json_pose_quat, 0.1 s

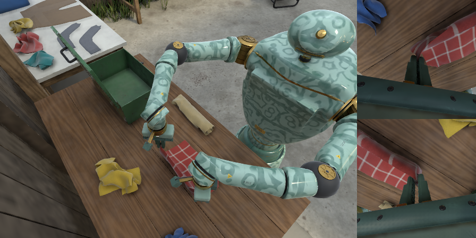R 606 -186 146, 0 1 -100, 70 -71 -1, 8. L 607 53 143, -1 1 -100, -71 -70 0, 3. Base. Camera 789 175 863, -36 -47 -81, -78 63 -2
{"right": {"position": [0.606, -0.186, 0.146], "rotation": [0.004, -0.925, -0.380, 0.000], "gripper": 0.008}, "left": {"position": [0.607, 0.053, 0.143], "rotation": [0.000, -0.922, 0.386, 0.007], "gripper": 0.003}, "base": [0.000, 0.000, 0.000]}

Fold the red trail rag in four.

{"right": {"position": [0.616, -0.191, 0.134], "rotation": [-0.002, -0.926, -0.377, -0.001], "gripper": 0.004}, "left": {"position": [0.617, 0.056, 0.131], "rotation": [0.010, -0.924, 0.382, 0.006], "gripper": 0.001}}
